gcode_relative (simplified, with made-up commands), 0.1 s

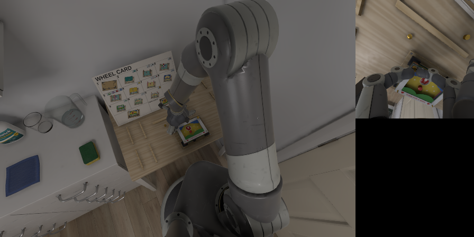R 354 313 53, 1 0 -100, 97 -23 0, 2, tips 0 -13 156, 30 125 157, 0 13 159, -30 124 158. Base. Head 20 62. Camera -1 178 860, 44 16 -88, 35 -94 0

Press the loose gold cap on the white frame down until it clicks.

G91 G1 X-0.2 Y0.0 Z-3.9 A0.0 B0.0 C0.0 S4.5
M100 (thumb) 0.0 -1.9 -0.2
